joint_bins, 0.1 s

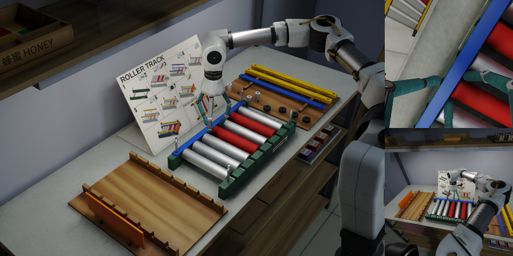R joints 106 36 -106 78 -81 82 40, 627 -156 882, 0 0 -100, -100 0 0, 46, tips 0 -22 200, 29 17 200, -29 16 200. Torso joints 281. Base. Camera -110 835 1815, 51 -61 -61, -77 -64 -1

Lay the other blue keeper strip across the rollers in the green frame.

128 128 128 128 128 128 128 72 128 128 128 128 128 128 128 128 128 128 128 128 128
